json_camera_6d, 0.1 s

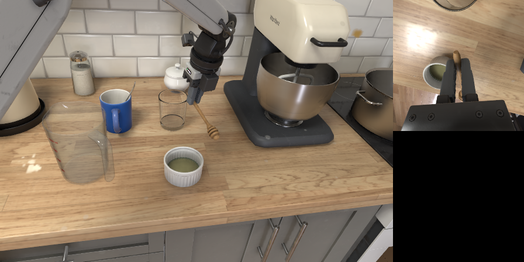R -6 -77 674, -24 68 69, 83 -22 51, 7. Camera 486, 8 -80 -60
{"arm": {"position": [-0.006, -0.077, 0.674], "rotation": [-0.499, -0.696, 0.516, 0.833, -0.223, 0.506], "gripper": 0.007}}

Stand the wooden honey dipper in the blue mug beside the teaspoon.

{"arm": {"position": [-0.051, -0.118, 0.656], "rotation": [-0.511, -0.814, 0.276, 0.760, -0.278, 0.587], "gripper": 0.000}}
